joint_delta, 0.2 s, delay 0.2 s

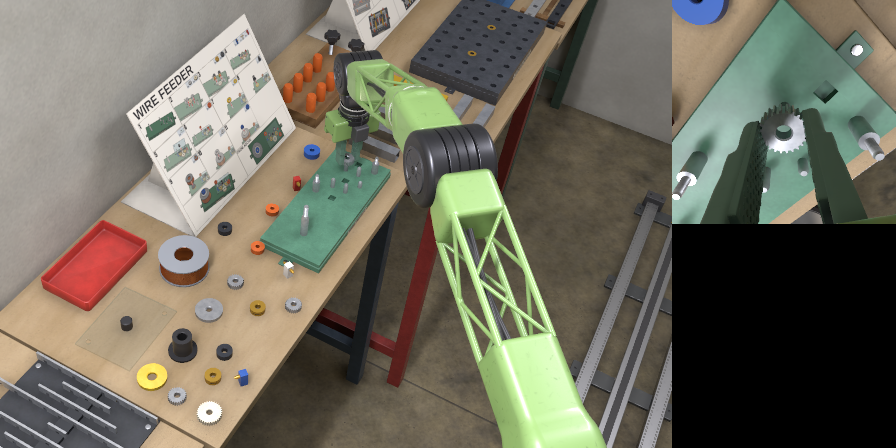R joints 16 71 43 0 66 -12, 1122 -306 55, 0 0 -100, -7 -100 0, 28. Torso joints 717. Base. Camera -18 574 1352, 55 -42 -72, -53 -85 9

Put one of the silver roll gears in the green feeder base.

R500505500500495500490 B500500500
